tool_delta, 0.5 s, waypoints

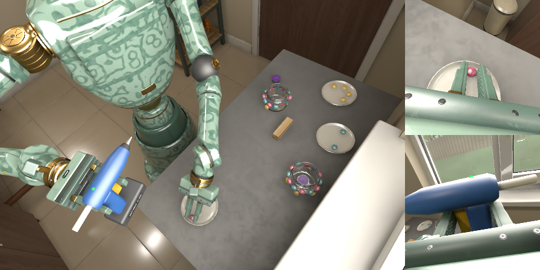R -256 467 165, 92 0 -38, -38 -1 -92, 51. L -162 803 202, -34 71 -62, -88 0 47, 18. Base. Camera 1625, -13 84 52, 99 16 0

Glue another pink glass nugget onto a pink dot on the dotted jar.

R500499500500500500498 L536496427497500467497 B500500500
